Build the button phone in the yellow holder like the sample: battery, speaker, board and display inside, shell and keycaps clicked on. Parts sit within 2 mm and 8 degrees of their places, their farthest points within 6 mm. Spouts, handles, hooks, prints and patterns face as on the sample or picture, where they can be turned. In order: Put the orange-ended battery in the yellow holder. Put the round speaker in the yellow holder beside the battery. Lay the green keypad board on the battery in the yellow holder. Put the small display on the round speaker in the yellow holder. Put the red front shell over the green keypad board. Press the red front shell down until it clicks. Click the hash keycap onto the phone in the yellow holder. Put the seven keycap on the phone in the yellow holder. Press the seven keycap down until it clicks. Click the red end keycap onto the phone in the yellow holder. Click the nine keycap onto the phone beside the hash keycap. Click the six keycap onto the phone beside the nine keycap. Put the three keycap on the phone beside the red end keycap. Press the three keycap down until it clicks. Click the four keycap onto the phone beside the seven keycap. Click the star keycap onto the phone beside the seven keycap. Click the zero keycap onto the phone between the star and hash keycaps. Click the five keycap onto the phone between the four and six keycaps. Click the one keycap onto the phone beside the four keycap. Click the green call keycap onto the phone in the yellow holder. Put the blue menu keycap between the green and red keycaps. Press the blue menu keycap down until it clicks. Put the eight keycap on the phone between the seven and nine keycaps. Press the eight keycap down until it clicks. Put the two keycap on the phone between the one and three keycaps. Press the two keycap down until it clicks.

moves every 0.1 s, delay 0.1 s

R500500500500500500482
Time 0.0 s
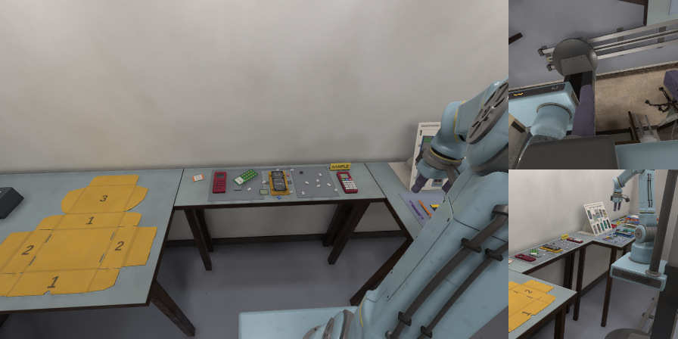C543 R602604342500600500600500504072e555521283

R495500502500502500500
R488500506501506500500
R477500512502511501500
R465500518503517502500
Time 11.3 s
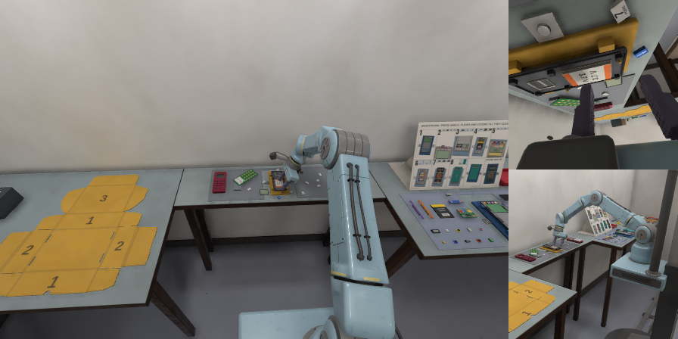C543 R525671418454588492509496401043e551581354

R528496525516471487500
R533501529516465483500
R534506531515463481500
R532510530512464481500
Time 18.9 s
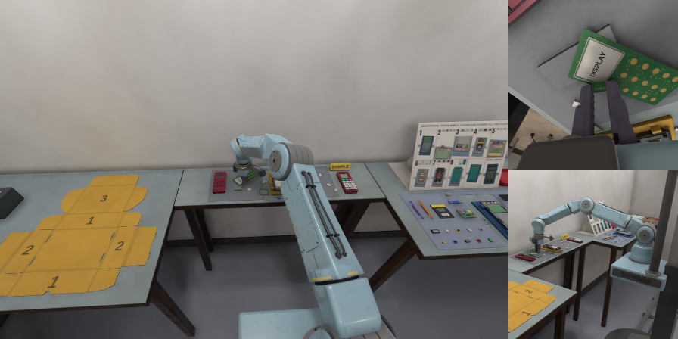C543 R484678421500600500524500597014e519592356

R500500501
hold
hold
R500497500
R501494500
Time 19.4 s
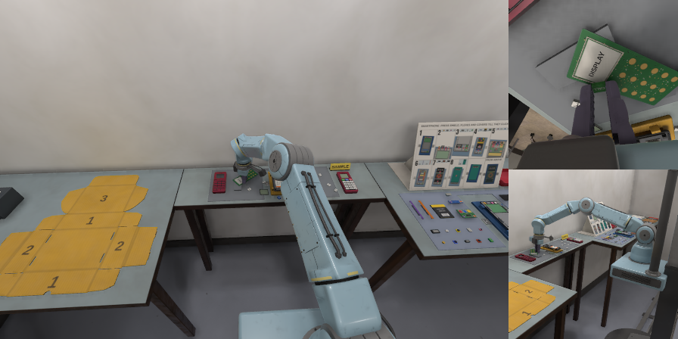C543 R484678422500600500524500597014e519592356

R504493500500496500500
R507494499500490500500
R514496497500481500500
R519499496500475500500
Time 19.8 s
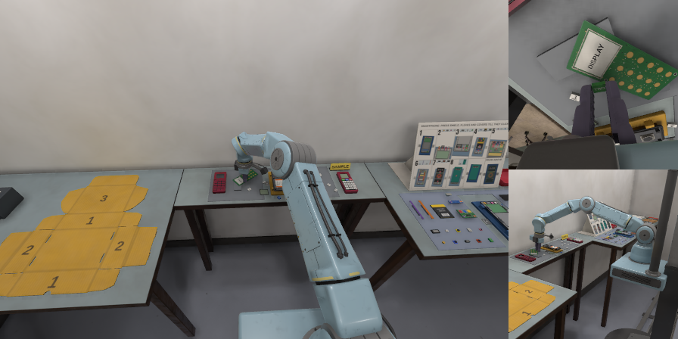C543 R486676421500600500517500599014e520590356

R522504496500472500500
R521509496499472500500
R516509497499478500500
R510507498500486500500
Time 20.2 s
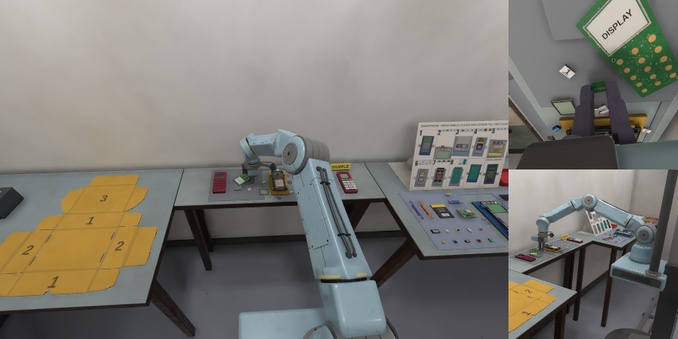C543 R494677420500600500477500597014e529587357

R505504499500493500500
hold
R500500500
hold
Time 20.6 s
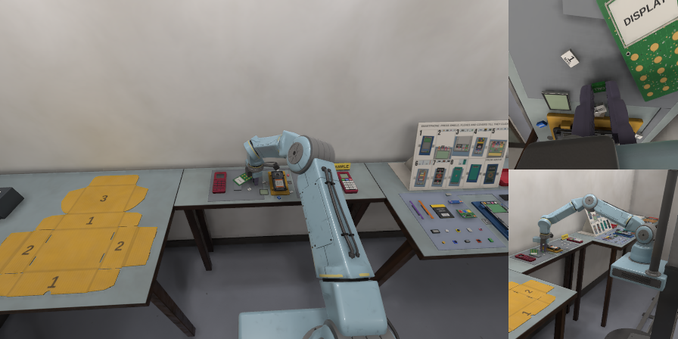C543 R497679419501600500465500594014e531588357

hold
R499502500500502499500
R499504499499503499500
R499505499
R500503500500501500505
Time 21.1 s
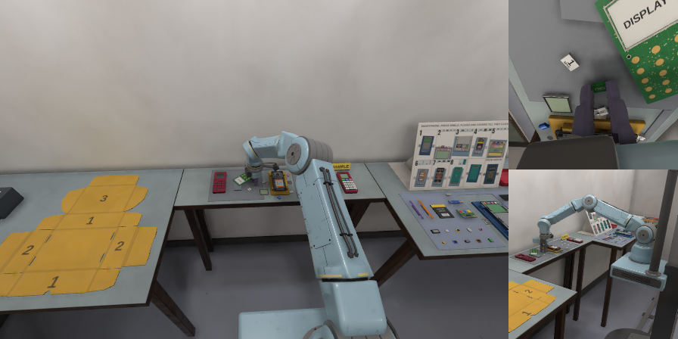C543 R497680419501600499467502594014e530588357

hold
hold
hold
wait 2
R500491500
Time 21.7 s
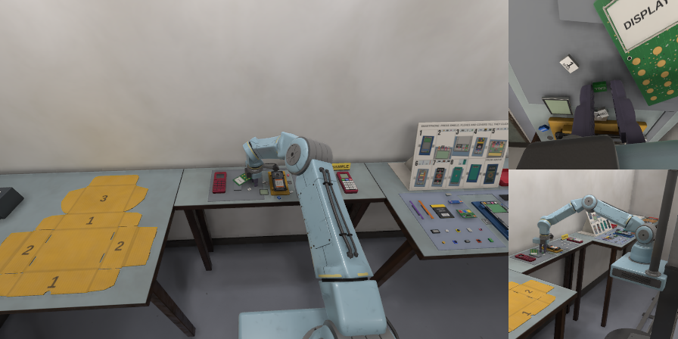C543 R497680419501600499468501595019e530589357

R499481501500499500537
R496477503500495500500
R493480506500490500500
R487487512500482500500
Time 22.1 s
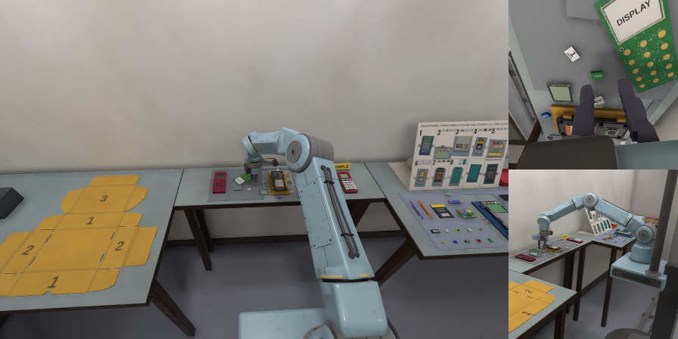C543 R496673420501600499463501593032e530586356

R484495515500477501500
R486501513500480501500
R491501509501486501500
R496501504
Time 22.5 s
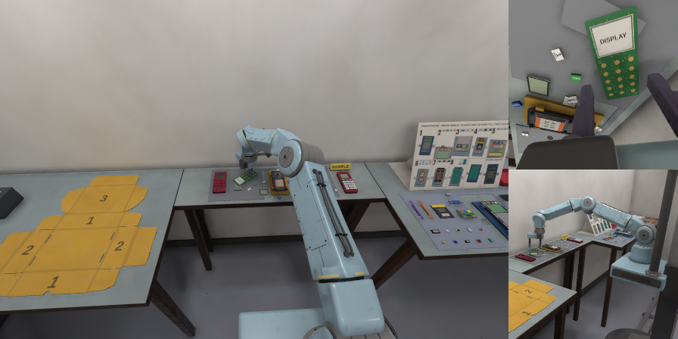C543 R490671425501600500438501578056e525591357

R498501501500498500500
hold
hold
R501512501
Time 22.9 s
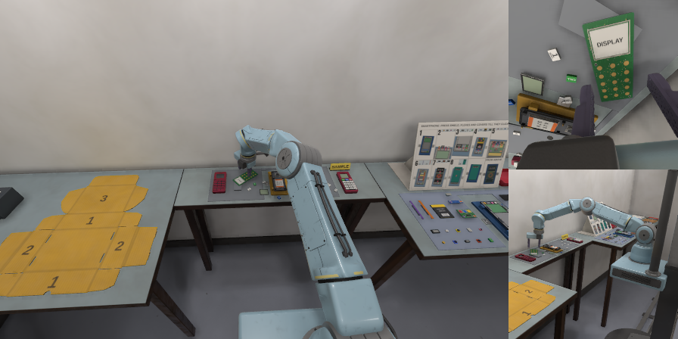C543 R489671426500600500435500576056e524593357

R502523501
R501522500
R500513499
R500507499
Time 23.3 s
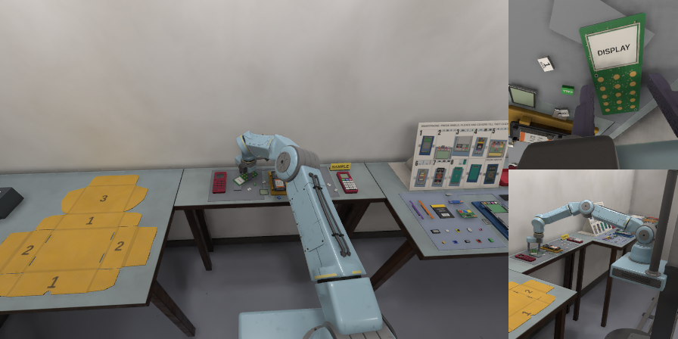C543 R490678426500600500435500576056e524597358

R500505500500500500492
R499501501
hold
R499500501
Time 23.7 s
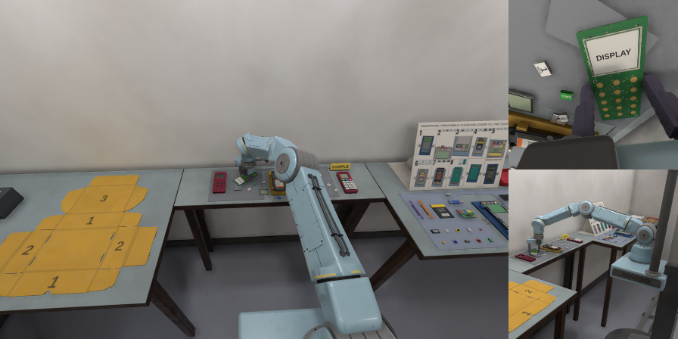C543 R489680426500600500435500576050e524598359

hold
R500500500500500500496
hold
hold
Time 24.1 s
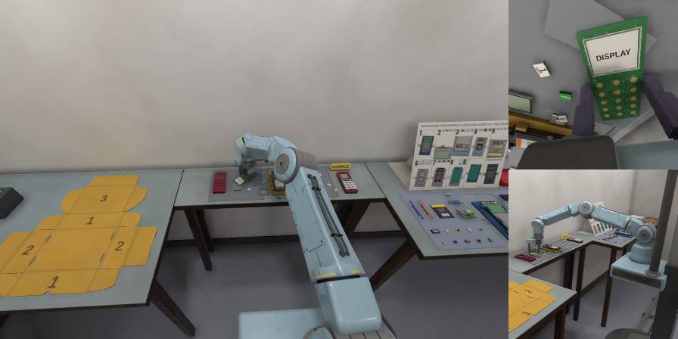C543 R489680426501600500435500576050e524599359

hold
R500494500
R500488500500501500500
R502484500500507500500
R504484499499515500500
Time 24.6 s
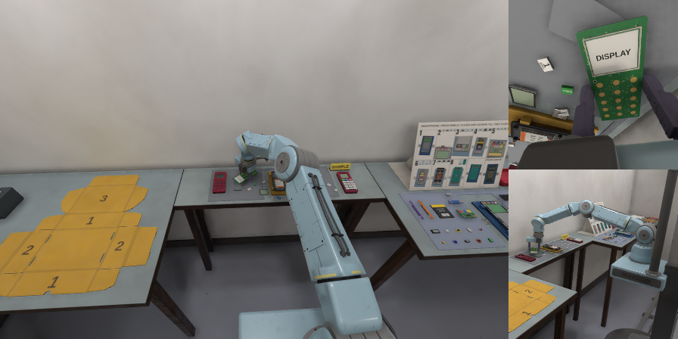C543 R489677426500600500437500577050e524597358

R506486498500525500500e507489499
R509488498500535500500e507487498
R511493498500542500500e505488497
R511497497500545500500
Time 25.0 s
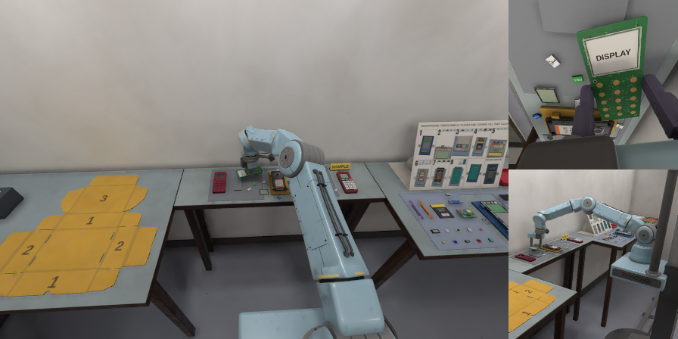C543 R492671426500600500474500597050e526592357

R511500497500546499500
R512499498500546499500
R511500497500546500500
R511501497500546500500
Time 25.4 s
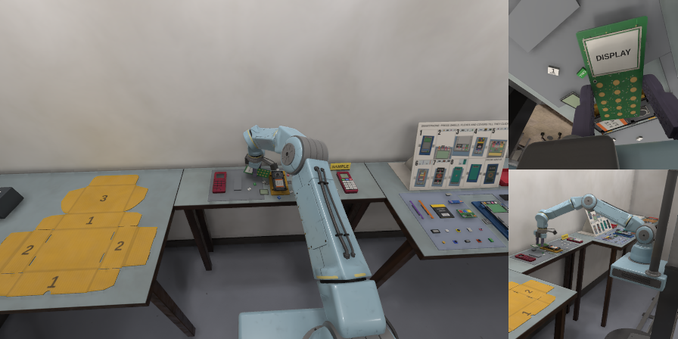C543 R497670424500600500542500591050e527587356

R511501497500546499500
R511502497500545499500
R511502497500544499500
R509501498501539500500
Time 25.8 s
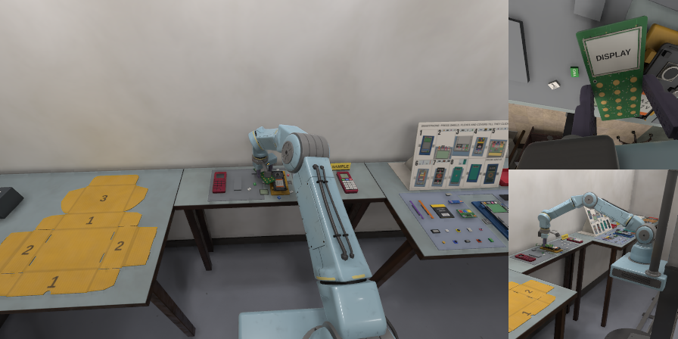C543 R502671423501600500590500544050e527583355

R507501498500531500500
R505500499500520500500
R503500500500510500500
hold
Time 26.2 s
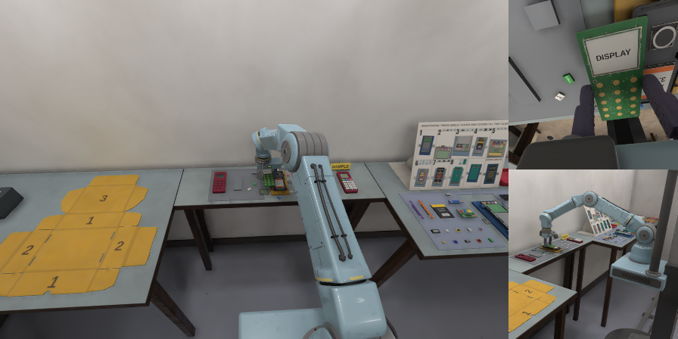C543 R505671422500600500600500505050e526581354

R500500500
R500500500500500500500
R502500500
R511501500
R521502500
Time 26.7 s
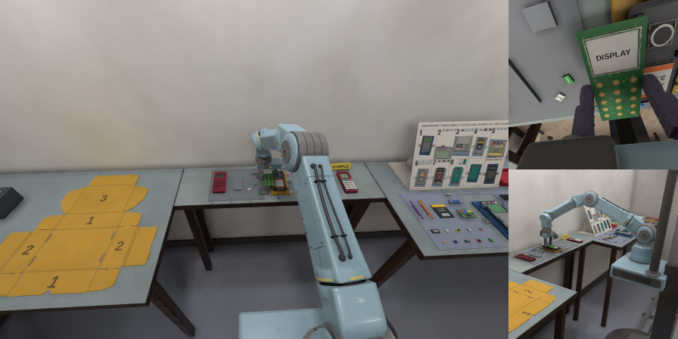C543 R506671423500600500600500504050e526581354

R524503501
R521504501
R514505500499501500500
R509505500
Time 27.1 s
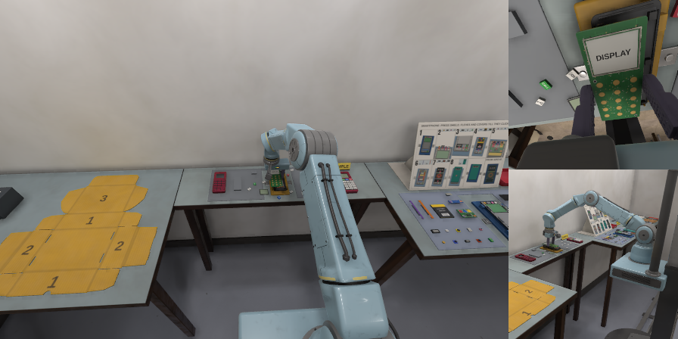C543 R515673423500600500600500504050e531580354

R505505500
R502505500
R500505500
R499504500
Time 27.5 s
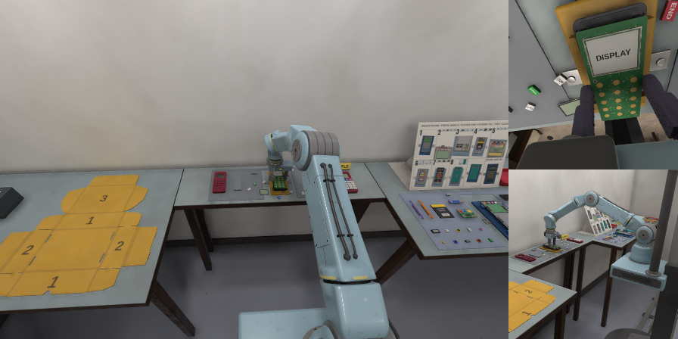C543 R517675423500600499600500503050e533582355

R499504500
R499504500500500500510
R499503500501500500505
hold
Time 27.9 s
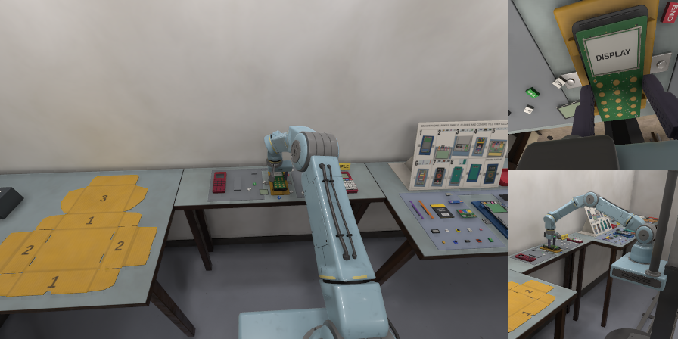C543 R517676423501600499600499504051e532582355

R500500500500500501500
hold
hold
hold
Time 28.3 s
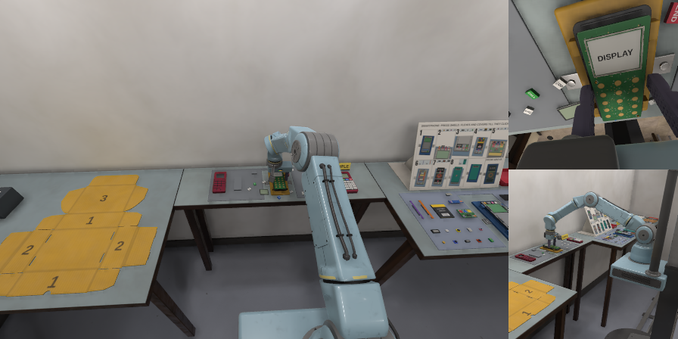C543 R517676423500600500600500504055e533582355

R500495500
R500490500500501500481
R498488498500507500500
R496489497500514500500e500491496
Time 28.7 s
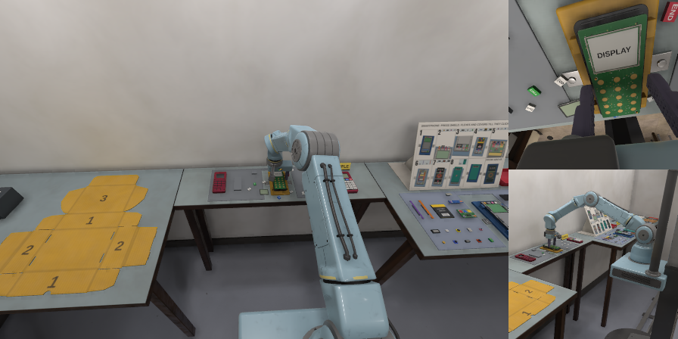C543 R517674423500600500600500503054e533581355

R494492495500525501500e497491496
R492497492500535502500
R489499491499541502500
R488500491498544503500
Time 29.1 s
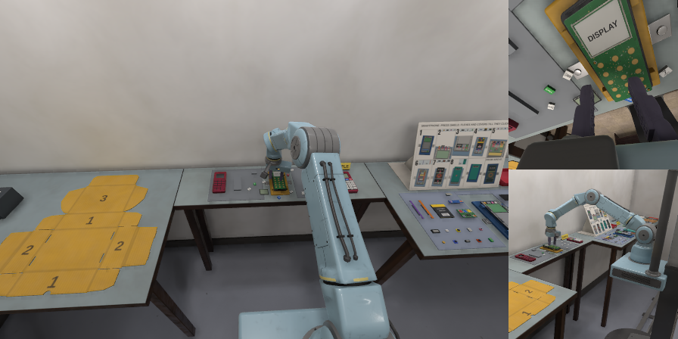C543 R515671420498600500595501468036e531577353

R489501490498546503500
R489502490498545502500
R490502491498542502500
R491503492497539502500
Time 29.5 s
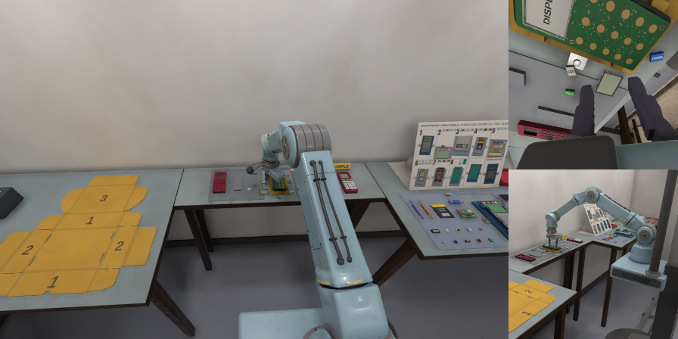C543 R509671416494600500554503416036e524574350

R493502493497530502500
R495501496499519501500
R499501498499509500500
hold
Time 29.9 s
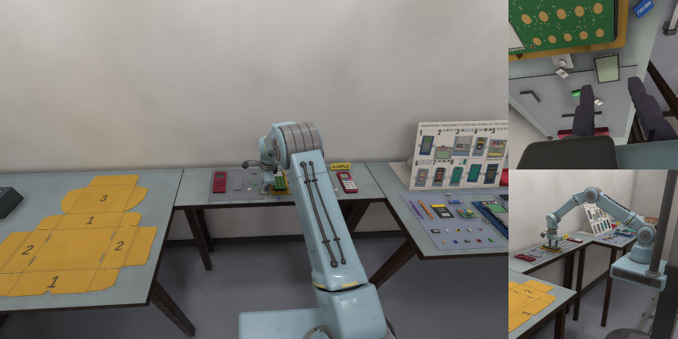C543 R506672414491600500511501401036e519572349

R500500500500500500500
hold
hold
R499512500
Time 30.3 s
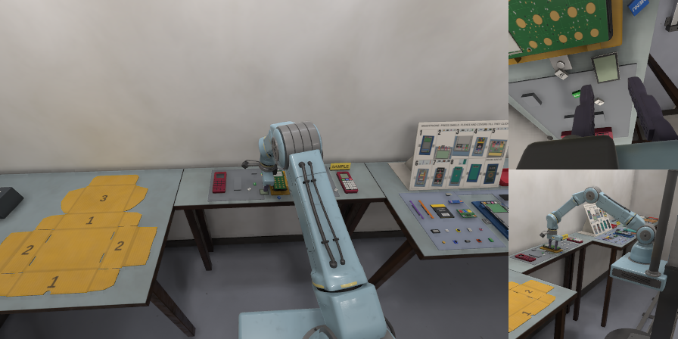C543 R506672413492600500509501400036e519572349

R499522500501499501500
R499522500
R500512500
R499506500
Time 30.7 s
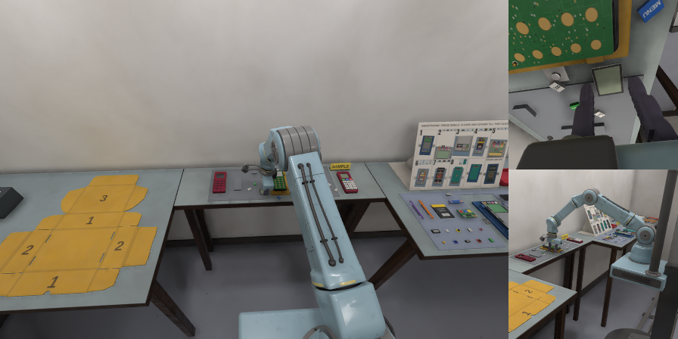C543 R506679413491600500509501400036e519576350

R499504500500500500493
R500502499
R500501498
hold
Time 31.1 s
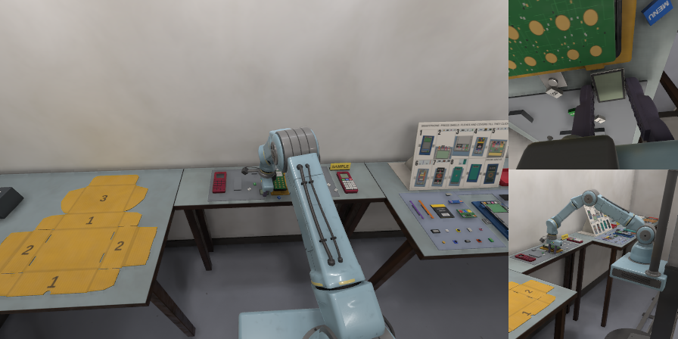C543 R506681413491600501509501400032e519577351

R500500499500500500496
hold
hold
hold
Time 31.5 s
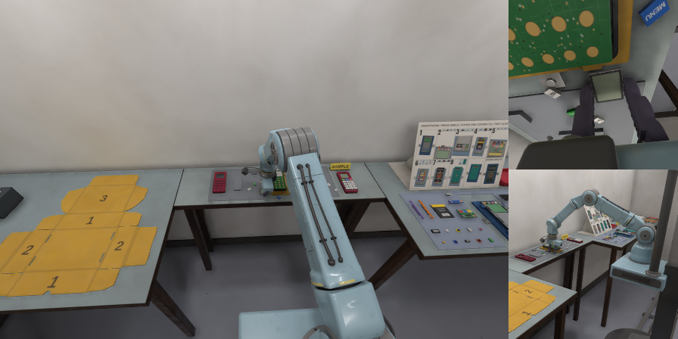C543 R506681413491600501509502400031e519577351

hold
R501492500
R502483501
R506478507500501499500
R511479514500501497500
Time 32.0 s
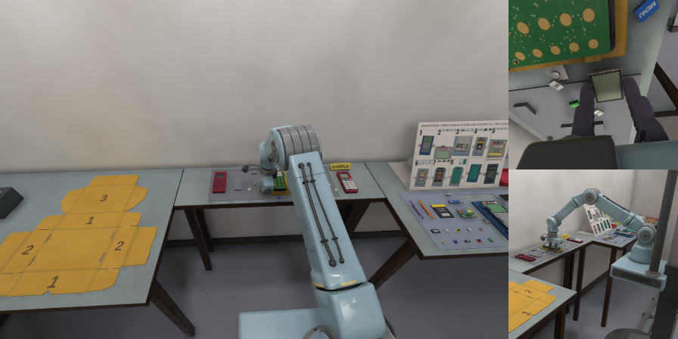C543 R506676413491600501509502400031e519575350

R518483525500501495500
R524489534500502494500
R527497539499503493500
R526503537500503493500
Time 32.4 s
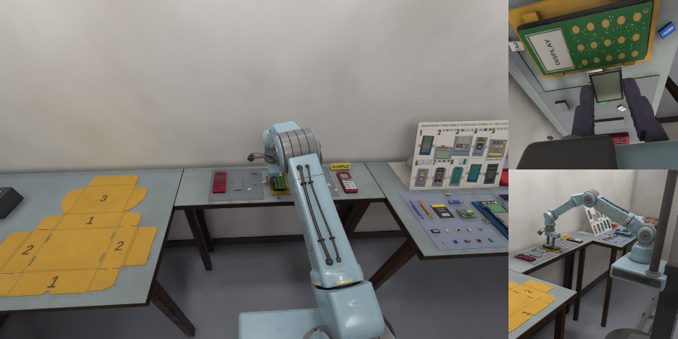C543 R515670425498600500507500400031e520578352

R520505529501502495500
R513504519501501497500
R506501509
R502500503500501499500
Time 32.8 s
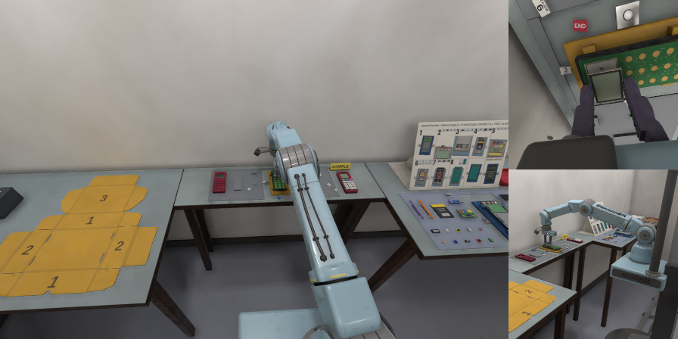C543 R523671436505600500504500400031e523594358

hold
R500500500500500500500
R500501500
R500504501
R500508501
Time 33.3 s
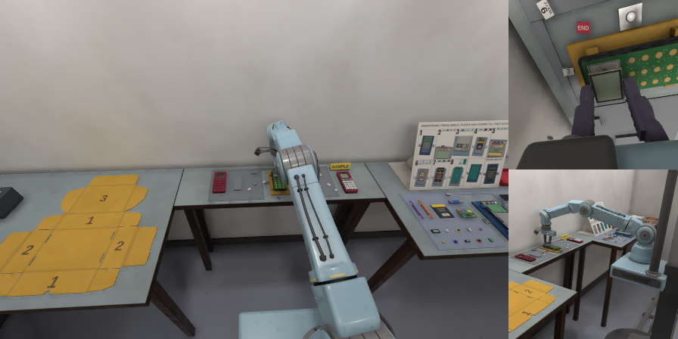C543 R523671436505600500504500400031e523595358

R500508500
R500505500
R500503500
R500502500500500500510
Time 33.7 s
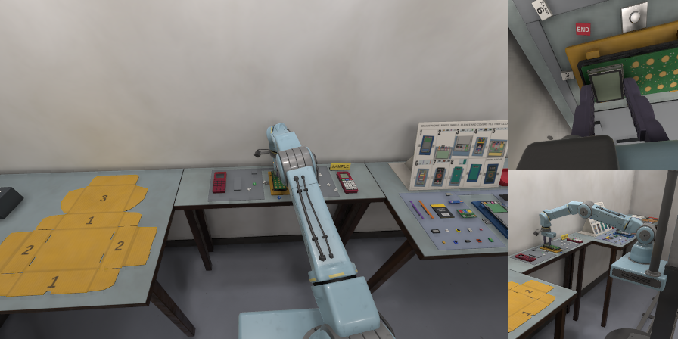C543 R523674436505600500504500400031e523598359

R500501500500500500504
hold
hold
hold
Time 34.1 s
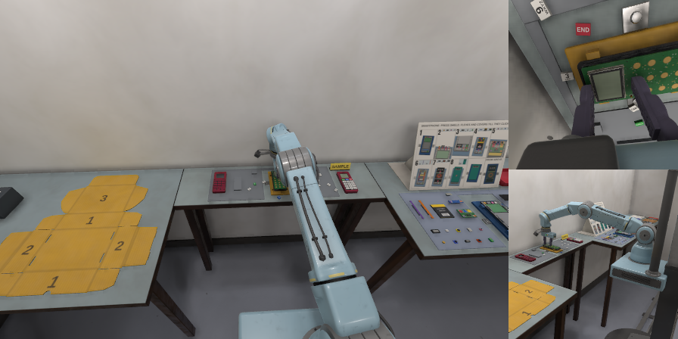C543 R523675436505600500504500400035e523598359

hold
R500494500
R498488500500499500527
R491484498500495501500
R482486496500490501500
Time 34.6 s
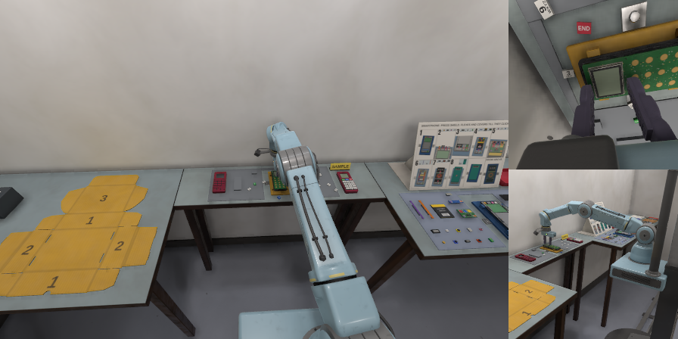C543 R522672436505600500504500400036e523596358

R469490494501482500500
R457494492502475500500
R450497490502471500500
R448499489502469500500
